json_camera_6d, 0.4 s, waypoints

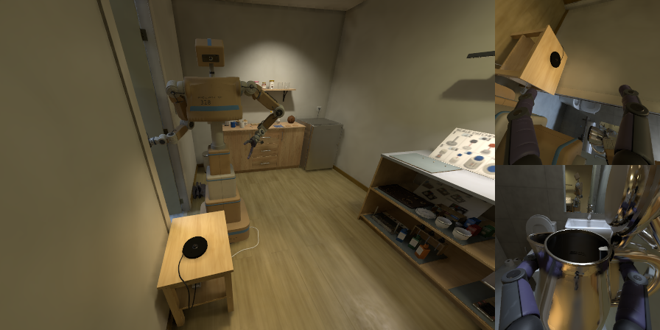R -884 -149 1257, -98 20 -9, -17 -44 88, 107, tips 0 -61 147, 0 63 147. L -4 -112 1300, -47 69 -55, -19 -69 -70, 126, tips 0 75 146, 0 -74 147. Base. Camera 615, 0 -90 -44
{"right": {"position": [-0.884, -0.149, 1.257], "rotation": [-0.140, -0.876, -0.462, -0.169, -0.438, 0.883], "gripper": 0.107, "thumb": [0.000, -0.061, 0.147], "index": [0.000, 0.063, 0.147]}, "left": {"position": [-0.004, -0.112, 1.300], "rotation": [0.864, 0.225, -0.450, -0.186, -0.689, -0.701], "gripper": 0.126, "thumb": [0.000, 0.075, 0.146], "index": [0.000, -0.074, 0.147]}, "base": [0.000, 0.000, 0.000]}

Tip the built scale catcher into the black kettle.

{"right": {"position": [-0.884, -0.149, 1.257], "rotation": [-0.136, -0.876, -0.463, -0.173, -0.439, 0.882], "gripper": 0.093, "thumb": [0.000, -0.027, 0.147], "index": [0.000, 0.020, 0.148]}, "left": {"position": [-0.005, -0.112, 1.300], "rotation": [0.864, 0.221, -0.453, -0.191, -0.688, -0.700], "gripper": 0.126, "thumb": [0.000, 0.075, 0.146], "index": [0.000, -0.074, 0.147]}, "base": [0.003, -0.119, 0.003]}
